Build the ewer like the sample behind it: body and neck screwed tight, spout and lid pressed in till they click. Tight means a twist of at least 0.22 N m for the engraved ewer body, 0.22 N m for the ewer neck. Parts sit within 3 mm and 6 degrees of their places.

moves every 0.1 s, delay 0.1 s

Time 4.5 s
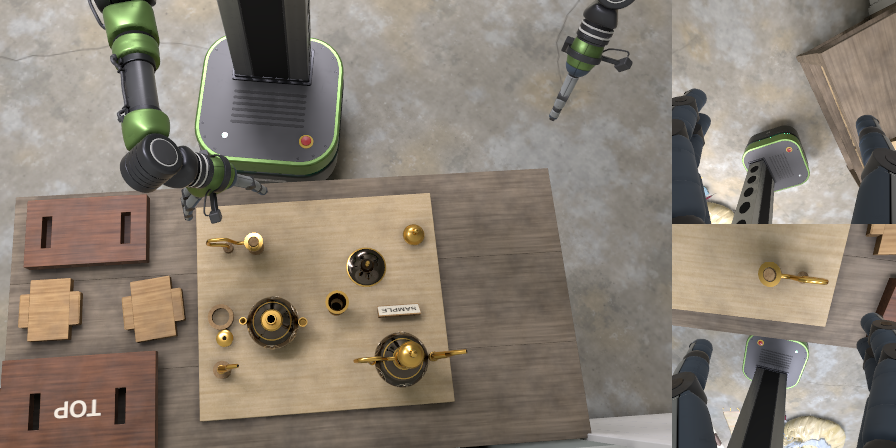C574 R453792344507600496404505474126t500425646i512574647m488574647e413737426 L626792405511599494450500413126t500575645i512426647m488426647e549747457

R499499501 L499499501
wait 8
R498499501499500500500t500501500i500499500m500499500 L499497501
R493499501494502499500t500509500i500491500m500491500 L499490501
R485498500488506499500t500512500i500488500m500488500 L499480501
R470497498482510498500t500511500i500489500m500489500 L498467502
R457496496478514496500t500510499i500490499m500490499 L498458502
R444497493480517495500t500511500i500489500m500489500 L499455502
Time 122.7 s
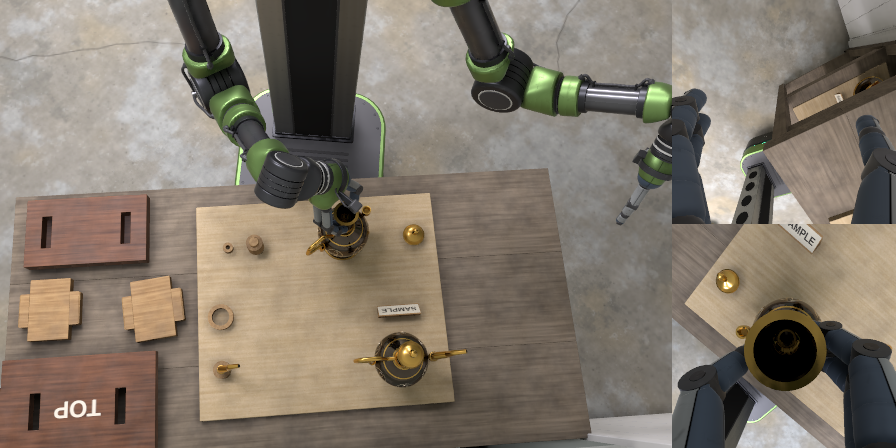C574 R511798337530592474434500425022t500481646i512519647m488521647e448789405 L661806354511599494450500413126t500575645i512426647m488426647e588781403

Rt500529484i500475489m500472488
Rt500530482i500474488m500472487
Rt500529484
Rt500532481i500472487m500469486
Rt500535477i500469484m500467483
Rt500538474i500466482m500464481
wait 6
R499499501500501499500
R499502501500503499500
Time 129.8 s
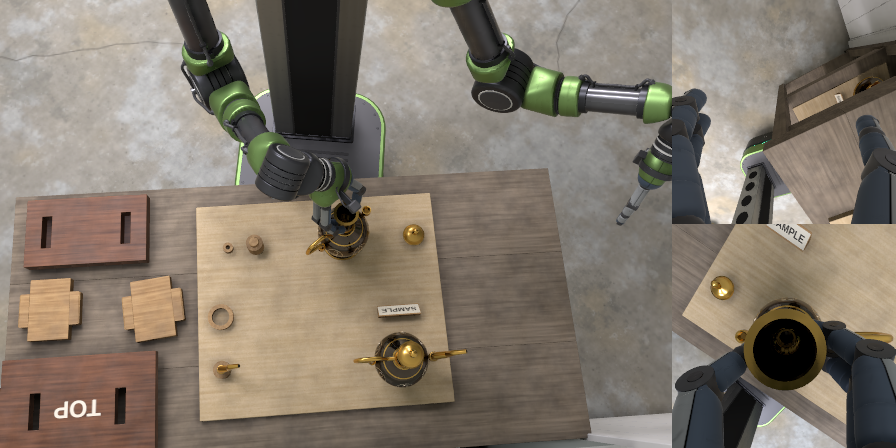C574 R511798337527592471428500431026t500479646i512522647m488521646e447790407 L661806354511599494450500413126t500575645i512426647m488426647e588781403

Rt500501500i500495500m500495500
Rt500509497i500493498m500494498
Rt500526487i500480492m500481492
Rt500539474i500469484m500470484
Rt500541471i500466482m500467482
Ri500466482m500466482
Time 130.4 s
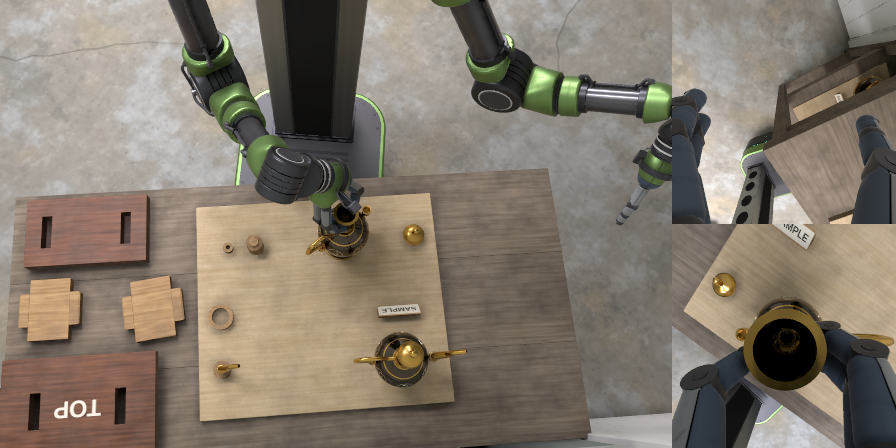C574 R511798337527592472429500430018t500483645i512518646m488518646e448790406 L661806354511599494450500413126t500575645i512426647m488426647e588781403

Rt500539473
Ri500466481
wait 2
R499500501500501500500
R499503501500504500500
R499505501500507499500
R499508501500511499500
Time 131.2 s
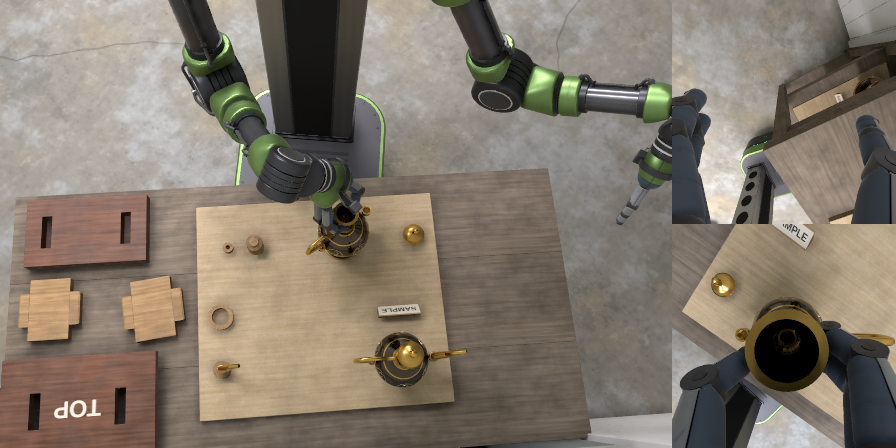C574 R511798337526592472428499431017t500484644i512518646m488518646e448790407 L661806354511599494450500413126t500575645i512426647m488426647e588781403

R499508501500515499500
R499507501501519500500
R500507501501522500500
R500506501501523500500
R499506501501523499500
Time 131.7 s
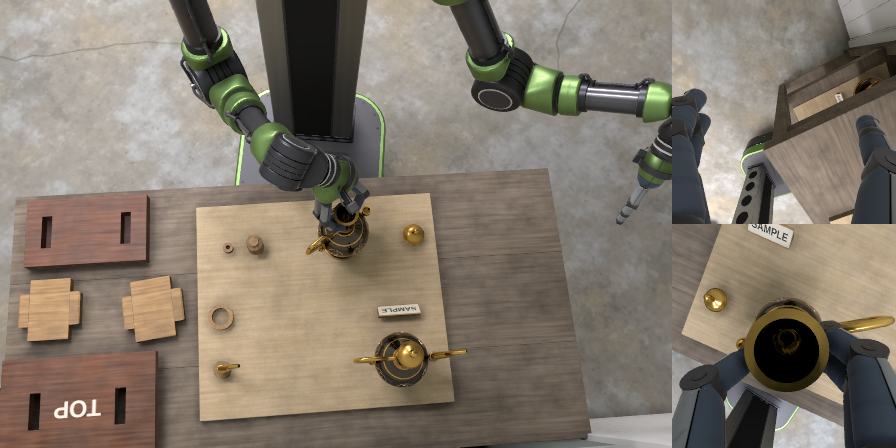C574 R511798337519592466414499449017t500484644i512518646m488518646e447791411 L661806354511599494450500413126t500575645i512426647m488426647e588781403

R499506501501523499500
R499506501500523499500
R499507501500523500500
R499507501500523500500
R499506501501523499500
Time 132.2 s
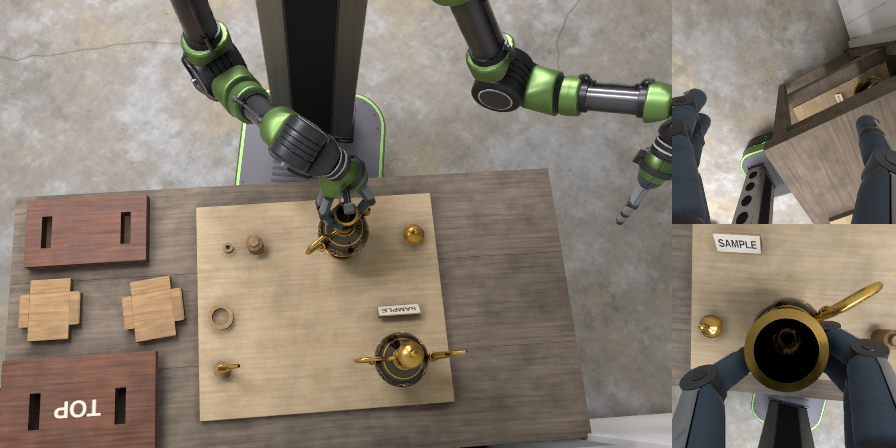C574 R511798337505592461401499485017t500484644i512518646m488518646e446792415 L661806354511599494450500413126t500575645i512426647m488426647e588781403

R499507501501523499500
R499507501500523499500
R499506501500524500500
R499507501500524500500t500539475m500465482
R498507500500521500500
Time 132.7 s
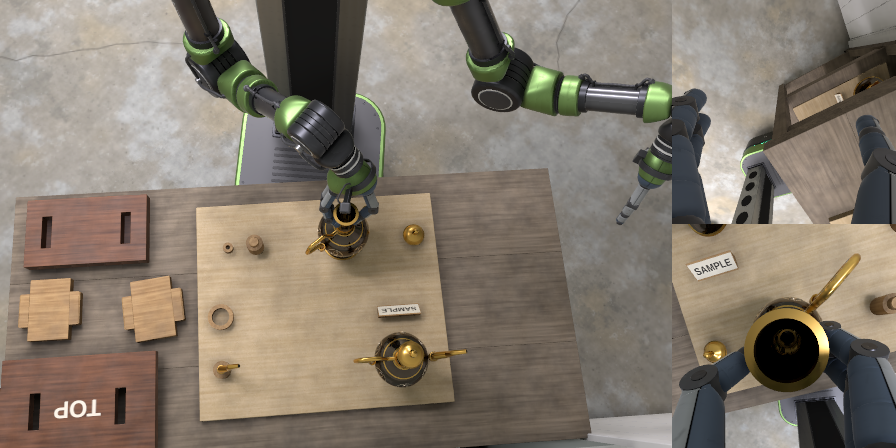C574 R512798337494592461401500515017t500484644i512518646m488518646e448792416 L661806354511599494450500413126t500575645i512426647m488426647e588781403

R498507501500516499500
R498506501501512499500
R499500501500498500500
hold
R499500501
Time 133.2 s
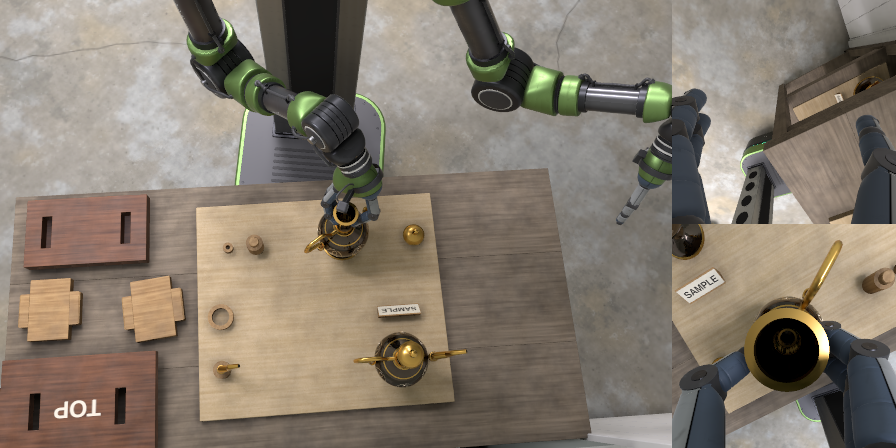C574 R512798337486592463406500534017t500484644i512518646m488518646e450791415 L661806354511599494450500413126t500575645i512426647m488426647e588781403

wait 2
Rt500529485i500474488m500474489
Rt500509497i500492498m500492498
Rt500499500i500501500m500501500
Rt500498500i500502500m500502500
Rt500497500i500503500m500503500
Rt500496500i500504500m500503500
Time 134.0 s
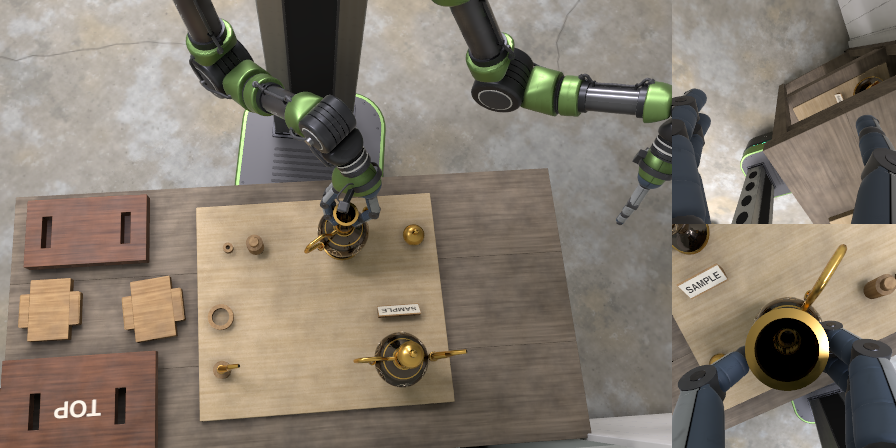C574 R512798337488592462405500530022t500482644i512521647m488521646e449791415 L661806354511599494450500413126t500575645i512426647m488426647e588781403

Rt500485501i500513500m500513500
Rt500482501i500517499m500517500
Ri500513500m500513500
Rt500492500
Ri500502500
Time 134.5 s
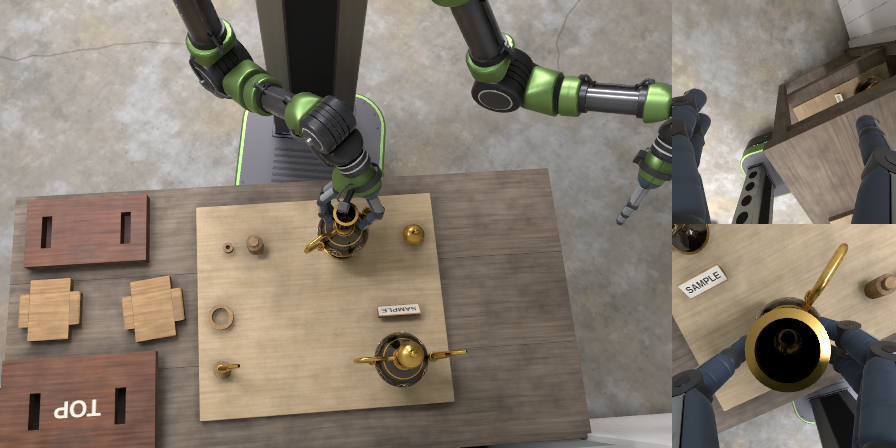C574 R512798337488592462405500530054t500465645i512536647m488535647e449791416 L661806354511599494450500413126t500575645i512426647m488426647e588781403

hold
Rt500499500
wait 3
R499491508
R500482515
R501470525
R499462529500500499500
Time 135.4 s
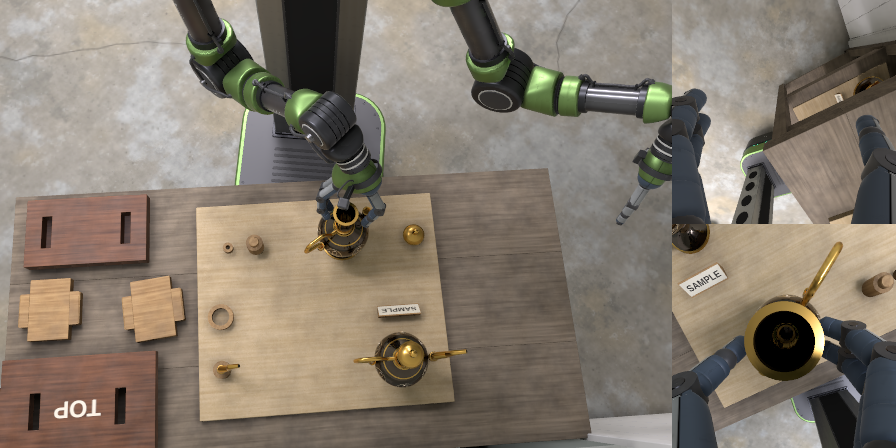C574 R512795340488592462405500530059t500461645i512538647m488537646e450791416 L661806354511599494450500413126t500575645i512426647m488426647e588781403

R489462517501501494500
R477468496503503488500
R466483472503503483500
R461497455501503482500t500503500i500497500m500498500
R461507446499504483500t500507499i500494499m500495499
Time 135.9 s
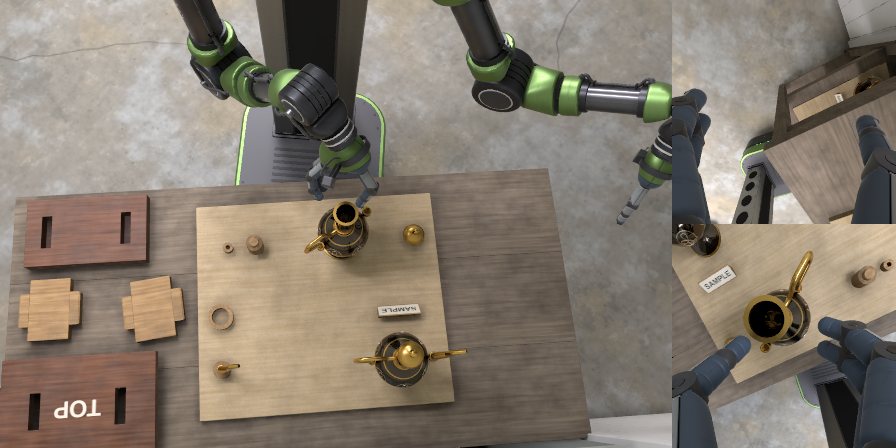C574 R507782342498593464406511532059t500461645i512538647m488537646e449791414 L661806354511599494450500413126t500575645i512426647m488426647e588781403

R463512444499504486500t500502500i500497500m500498500
R465515444499504489500t500509499i500493499m500493499
R466517443499504493500t500498501i500501501m500501501
R466519443500505497500i500502500
R467520443501506500500
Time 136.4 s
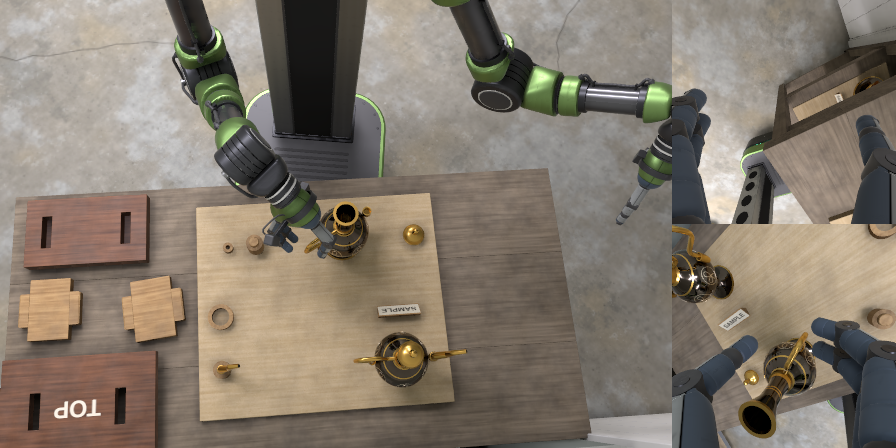C574 R491787317515592463412529537046t500468645i512532646m488532646e442791410 L661806354511599494450500413126t500575645i512426647m488426647e588781403

R468521443502507505500t500498500m500501500
R469521443504507510500
R470522444507508516500
R471524444509509521500
R473525446512510527500
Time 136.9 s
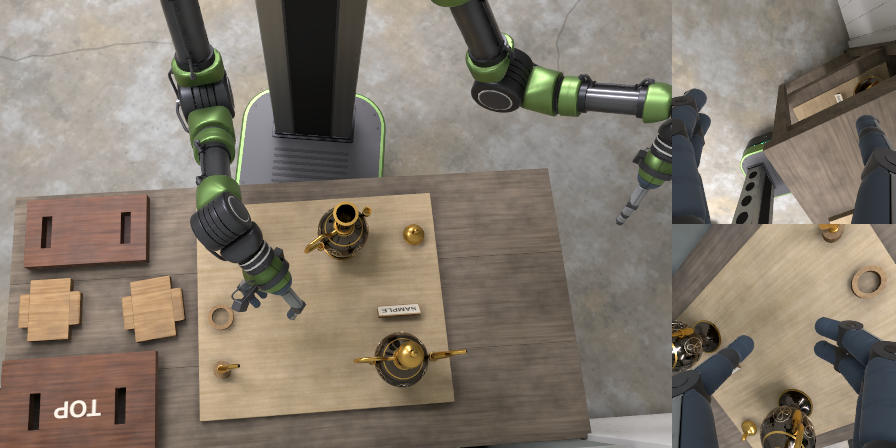C574 R476797292504595468414519547053t500464646i512535646m488534647e443786394 L661806354511599494450500413126t500575645i512426647m488426647e588781403

R476525449513510531500
R481522459512509531500
R486518470510507528500
R491513481508505522500
R494509488506504516500
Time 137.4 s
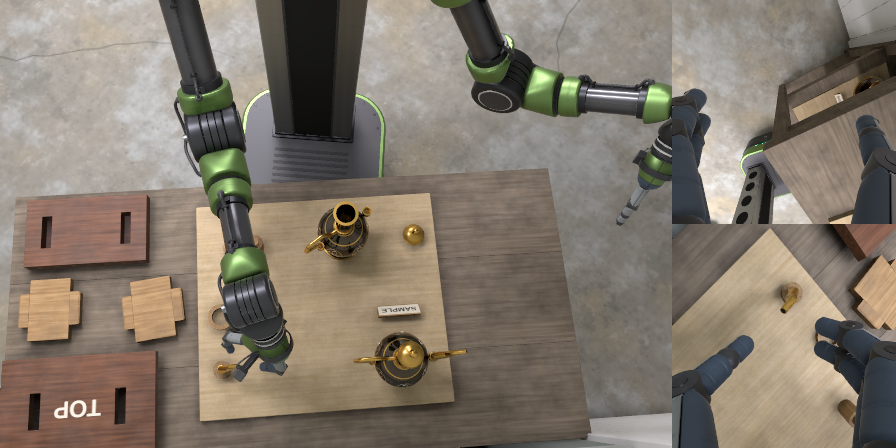C574 R464809270458590490424471558054t500464646i512535646m488534647e453768367 L661806354511599494450500413126t500575645i512426647m488426647e588781403

R497505494503502509500
R498502498
hold
hold
hold
hold
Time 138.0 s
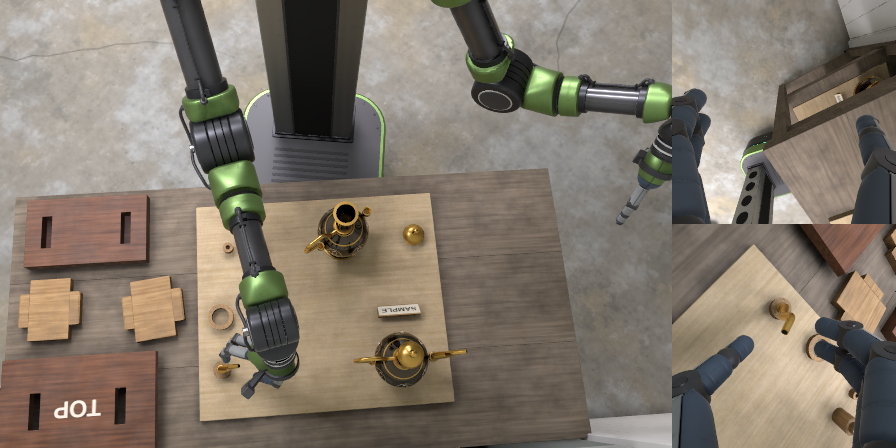C574 R463811268448585495429460559054t500464646i512535646m488534647e455764363 L661806354511599494450500413126t500575645i512426647m488426647e588782403

R500499501
hold
R500499501
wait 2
R497507501500500502500
R493515499501500503500
R489524498501500504500
R485529497501500504500t500504500i500496500m500496500
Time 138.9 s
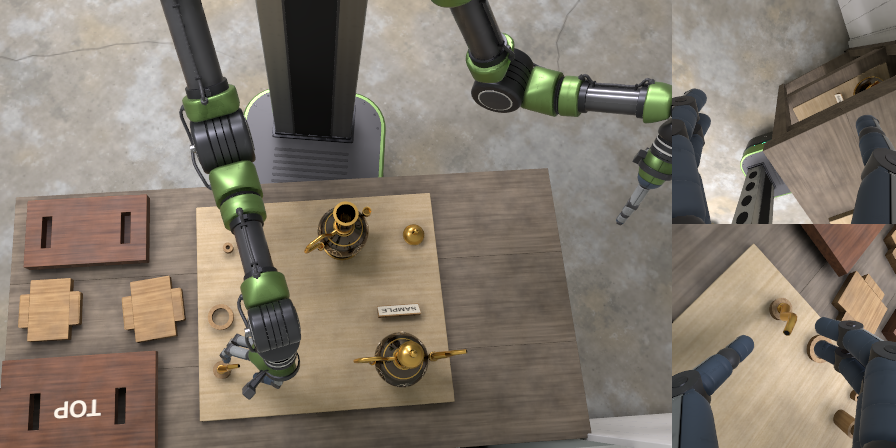C574 R462813267446584496430459558054t500464646i512535646m488534647e455764363 L661806354511599494450500413126t500575645i512426647m488426647e588781403

R481532499t500512500i500488500m500488500
R479531500t500512500m500488500
R480526500t500508500i500493500m500493500
R483522500t500505499i500497500m500496499
R487516500t500503500i500497500m500497500
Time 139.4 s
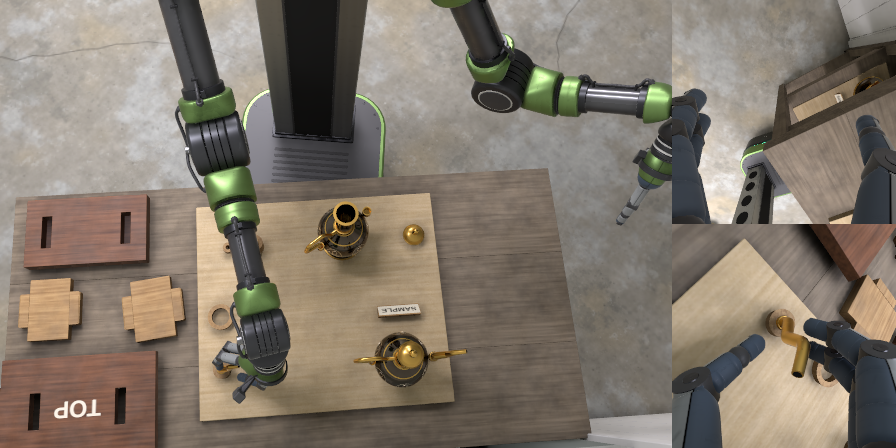C574 R454827266443582497432455558031t500476646i512524646m488524647e452763362 L661806354511599494450500413126t500575645i512426647m488426647e588781403

R491512501t500503499i500498499m500497499
R495506501t500507498i500494499m500494499
Rt500506500i500494500m500494500
Rt500509501i500490501m500490501
Rt500503501i500496501m500497501
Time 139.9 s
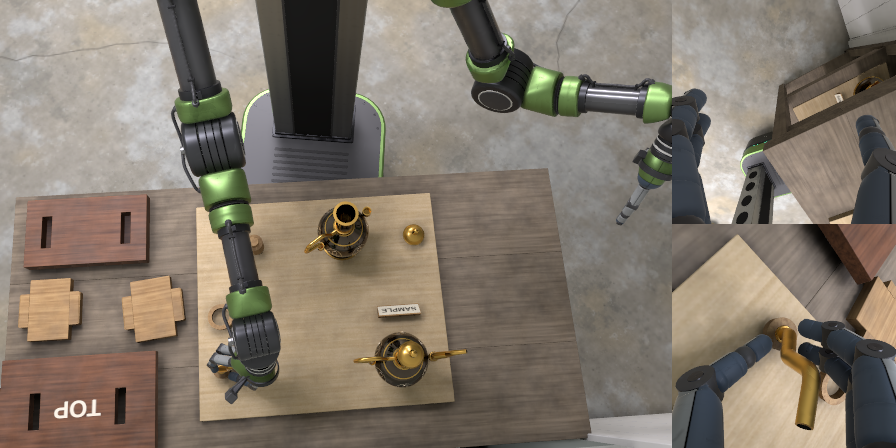C574 R451832266443582497432455558020t500482644i512520646m488518646e451763362 L661806354511599494450500413126t500575645i512426647m488426647e588781403

Rt500506498i500495498m500495498
Rt500503500i500497500m500496500
Rt500503499i500497499m500496499
Rt500507497i500494498m500493498
Rt500511495i500491497m500491496
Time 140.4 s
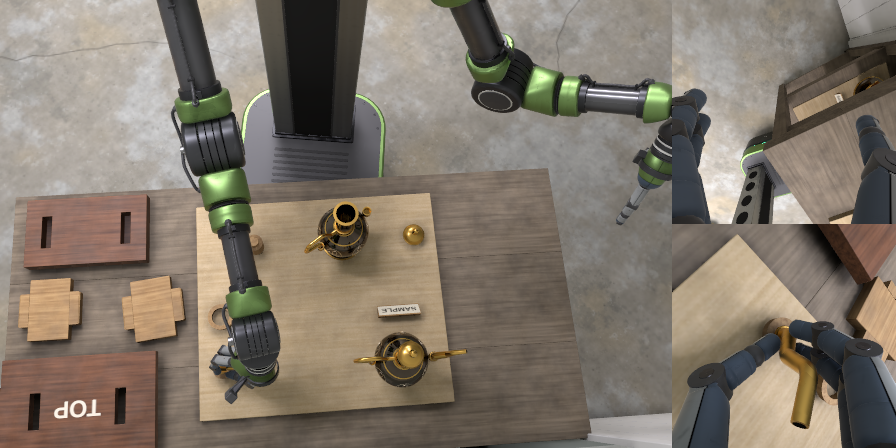C574 R451832266443582497432455558007t500489645i512513646m488512646e451763362 L661806354511599494450500413126t500575645i512426647m488426647e588781403

Rt500505498i500496499m500495498
Rt500505498i500496499m500495498
Rt500505498
Rt500507497i500495498m500494498
hold
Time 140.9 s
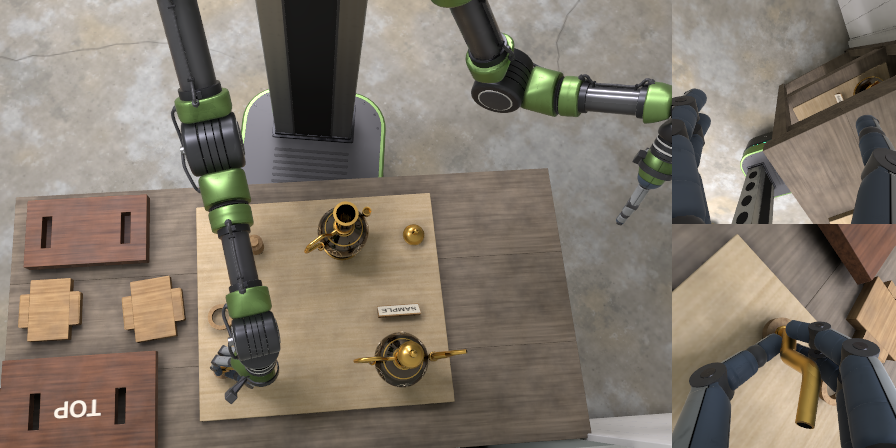C574 R451832266443582497432455558002t500491643i512510645m488510645e451763362 L661806354511599494450500413126t500575645i512426647m488426647e588781403

hold
R500489502
R502480504499499497500
R509476509496496490500
R516477515493493482500
R526478521490491475500t500507497i500494498m500493497
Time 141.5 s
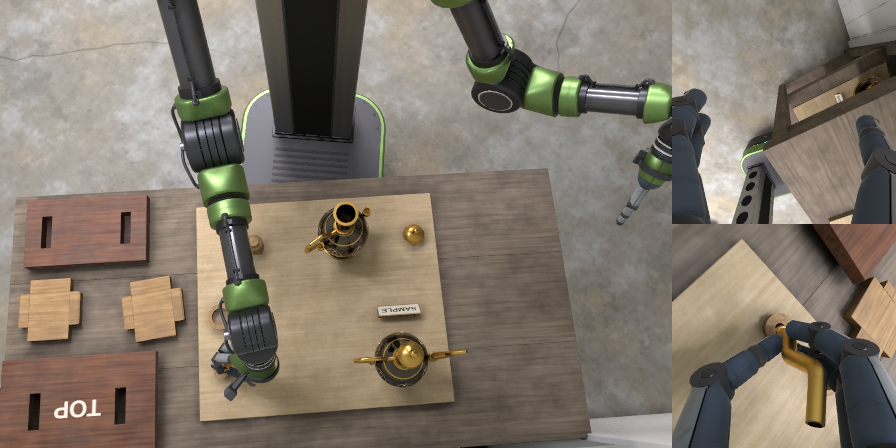C574 R454826267449586493427462557001t500492643i512510645m488510646e450766365 L661806354511599494450500413126t500575645i512426647m488426647e588781403

R534477524489489472500t500509497i500493498m500492497
R542478527489488471500t500510496i500492497m500491497
R549478528489488472500t500510495i500491496m500490496
R553479529490488476500t500511495i500490496m500489496
R555480530491488479500m500490496
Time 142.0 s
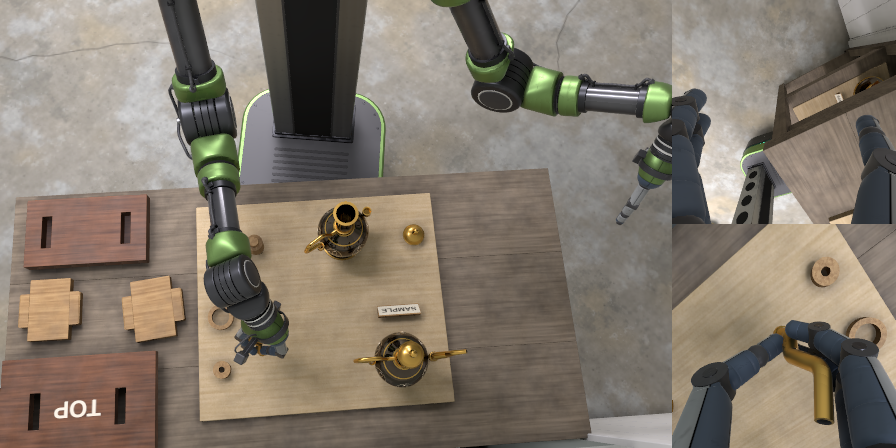C574 R472817277490595472411505546000t500493643i512510645m488509646e445781383 L661806354511599494450500413126t500575645i512426647m488426647e588781403

R556482531493488484500
R556483531494489488500
R556483532496490493500
R556484534497491497500t500509496i500492497m500491496
R555484537498491501500
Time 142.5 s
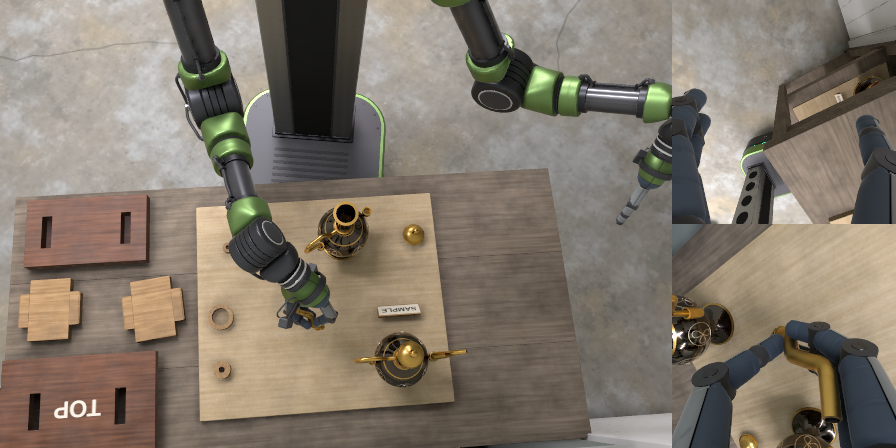C574 R501808291514591462408526528000t500493643i512510646m488509646e448786395 L661806354511599494450500413126t500575645i512426647m488426647e588781403

R554485539499492505500t500508497m500492497
R551486542500493510500
R549486545501493514500
R545487549501494518500t500507497i500493497
R541488554502495522500t500506497i500494497m500493497
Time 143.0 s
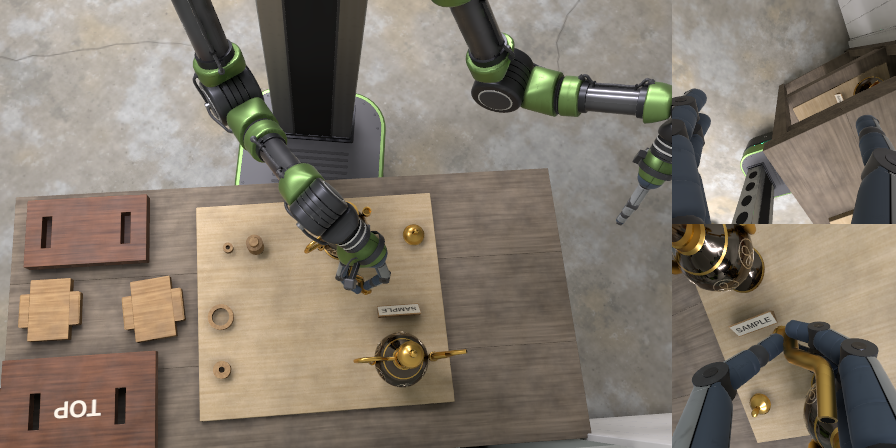C574 R524803309504593464402511517000t500493643i512510646m488509646e458785398 L661806354511599494450500413126t500575645i512426647m488426647e588781403

R532491559502496526500t500505498i500495498m500494498
R522492563501496528500
R508496566501497528500t500505498
R496499565500498526500
R486501558500499521500
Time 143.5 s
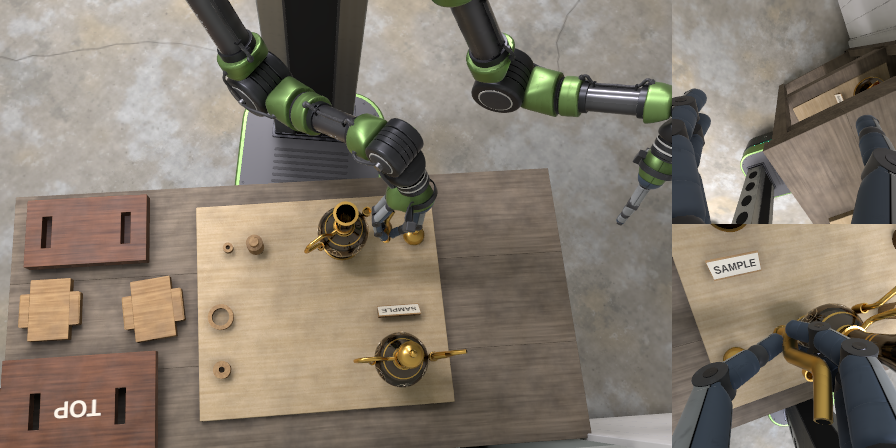C574 R533800333472589465404474512000t500492644i512510646m488509646e469783402 L661806354511599494450500413126t500575645i512426647m488426647e588782403

R482503547500499515500m500495498
R484506531500499509500t500504499
R489509518i500496499
R494507508
R497503503501500501500t500504498m500496498
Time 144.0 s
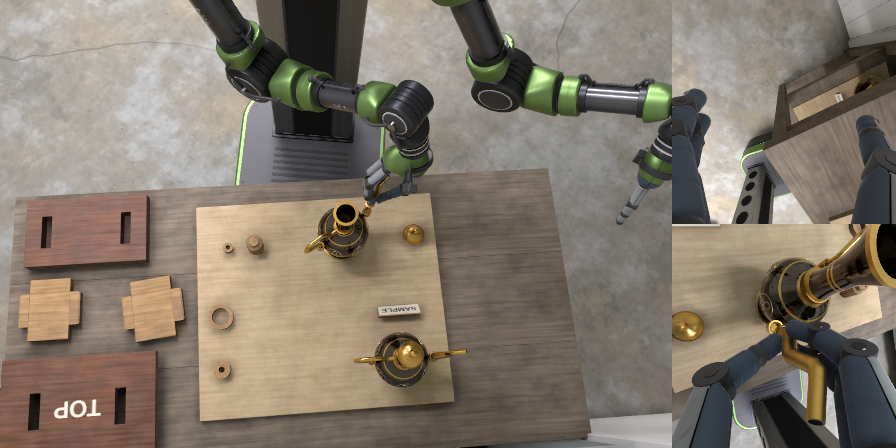C574 R527802349457583464410457510001t500492644i512510646m488509646e468786410 L661806354511599494450500413126t500575645i512426647m488426647e588782403

Rt500502499i500497499m500497499
R499499501t500501499i500498499m500498499
Rt500501500i500499500
hold
R499500500499500501500t500503499i500497499m500497499
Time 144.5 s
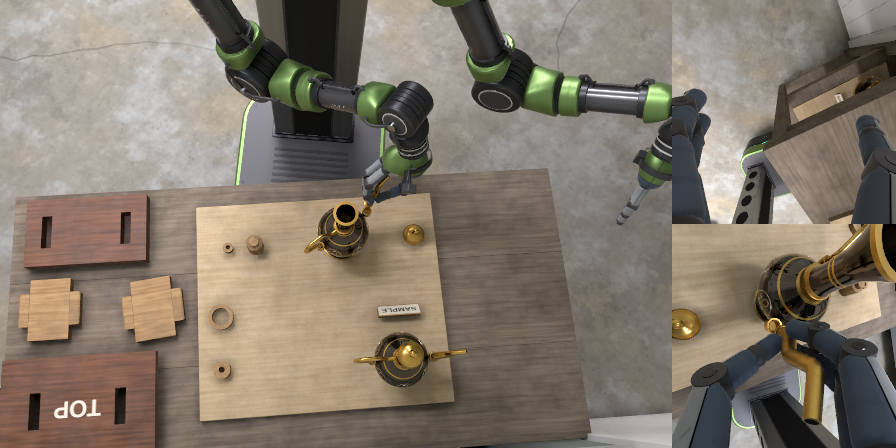C574 R527803350456583465410457510002t500491644i512510646m488509646e468786410 L661806354511599494450500413126t500575645i512426647m488426647e588781403

R499500498i500497499
R499502496499500502500i500498499
R499503495499501503500t500501499m500498499
R499506496t500501500i500499500
R499507498499500502500m500499500
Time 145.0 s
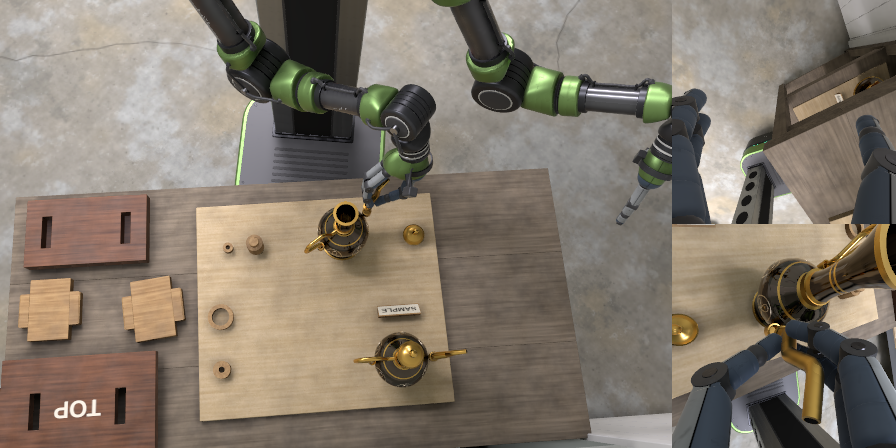C574 R526804348453581464412454511002t500491644i512510646m488509646e468785410 L661806354511599494450500413126t500575645i512426647m488426647e588782403

R499508500t500503499i500498499m500497499
R498507501
R499505501t500502499i500498499m500498499
R499504501t500501500i500499500
hold
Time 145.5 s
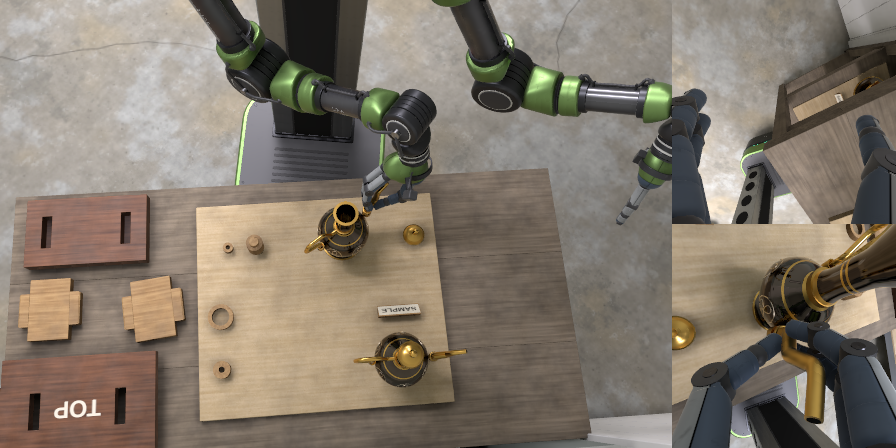C574 R526807347452580464412453511002t500491644i512510646m488509646e468786410 L661806354511599494450500413126t500575645i512426647m488426647e588782403

hold
Rt500501500i500499500m500499500
hold
hold
R499500502500499500500t500501500m500499500
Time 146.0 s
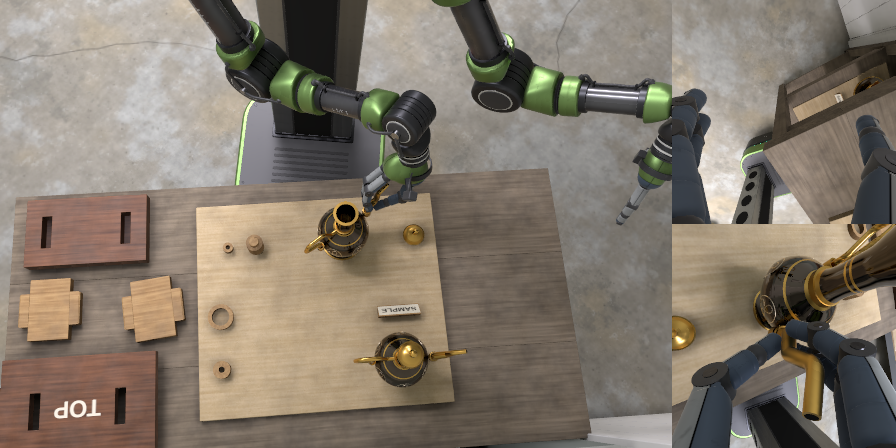C574 R526808347452580464412453511003t500490645i512510647m488509647e468786410 L661806354511599494450500413126t500575645i512426647m488426647e588782403

R499501502500498500500
R499504501i500500499
R499506501t500500499
R499507501
R499508501t500501500i500499500
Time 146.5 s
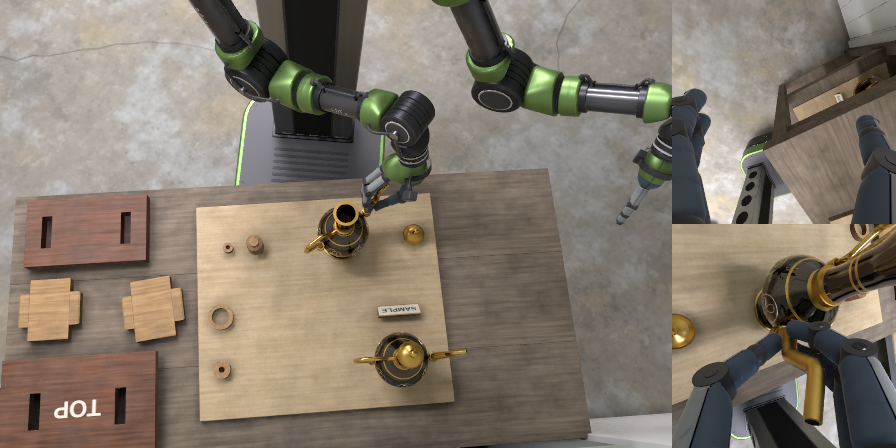C574 R526809347453580463412453510003t500490645i512511646m488510647e467786411 L661806354511599494450500413126t500575645i512426647m488426647e588781403

R499509501t500500501m500500499
R498509501t500503499i500495499m500497498
R498510501t500498501i500498501m500501500
R498510501t500498500i500497501
hold
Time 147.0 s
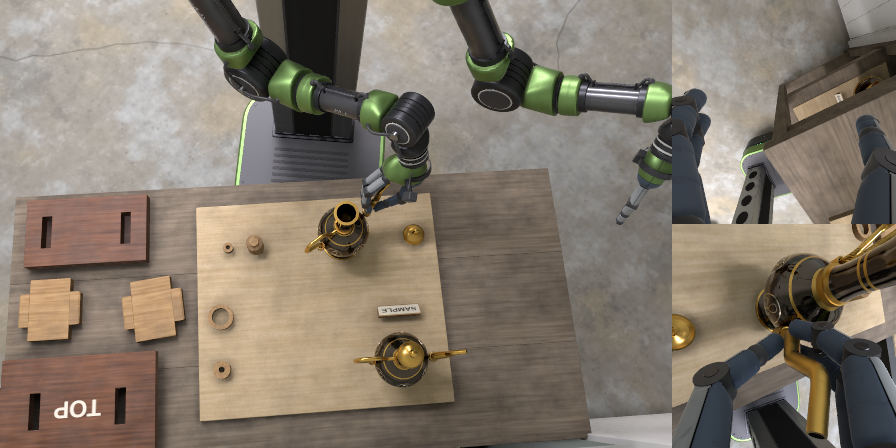C574 R527810347453580462412453510004t500491645i512513646m488511646e467786411 L661806354511599494450500413126t500575645i512426647m488426647e588781403

Ri500495500m500499500
R499500500500500500500i500493500m500498500
hold
Ri500491499m500497499
Ri500491498m500496499
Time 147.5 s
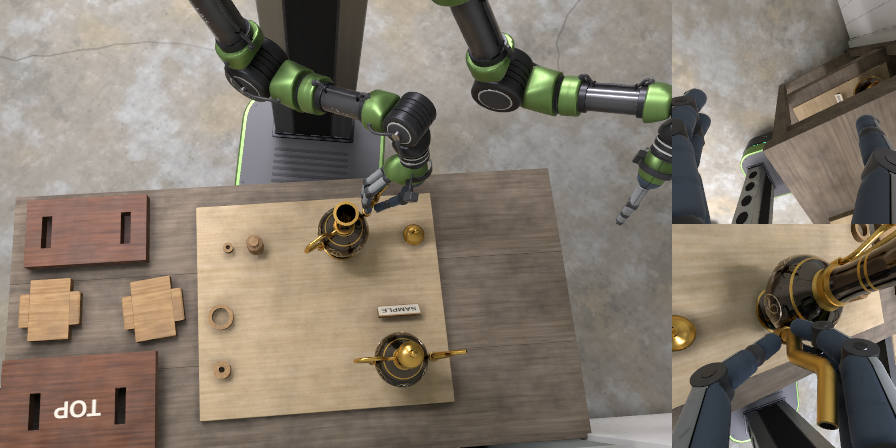C574 R527810347452579462413452510007t500489645i512514648m488512647e467786411 L661806354511599494450500413126t500575645i512426647m488426647e588782403

Ri500491498
Ri500491497m500496499
R500501501502499499500i500490497
R500500501
Rm500496498
R500499501501500499500i500490496
Ri500490496
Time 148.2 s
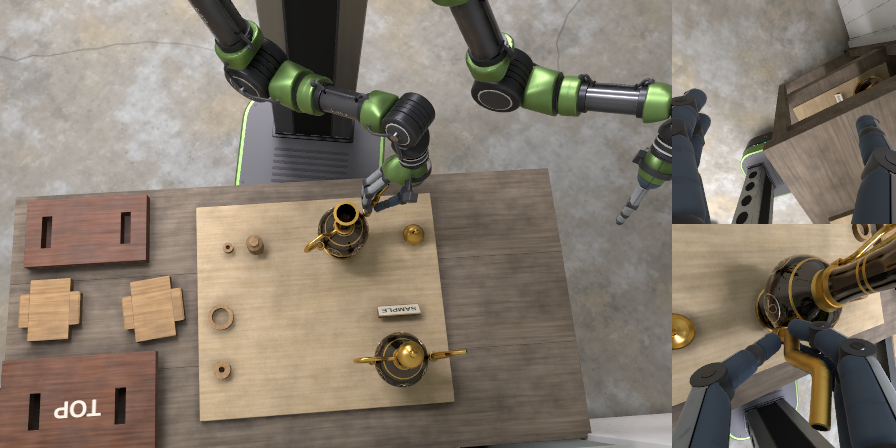C574 R527810347453580463412453509005t500489645i512512648m488510647e467786411 L661806354511599494450500413126t500575645i512426647m488426647e588781403

hold
hold
R500499501m500498499
R500498501
Ri500491496m500499499
hold
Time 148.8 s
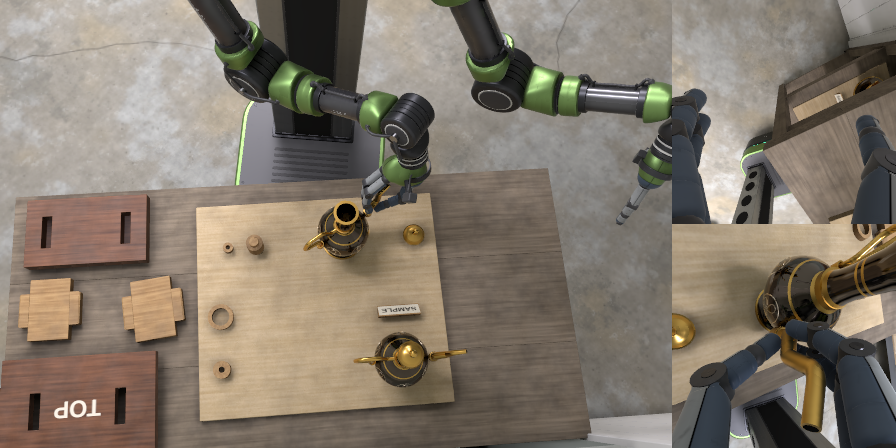C574 R526810347453580463412453509003t500489645i512509647m488509646e467786410 L661806354511599494450500413126t500575645i512426647m488426647e588781403

hold
R501498501m500500501
R501497501i500493497
R501496501
Ri500494497m500501500
hold
Ri500496498
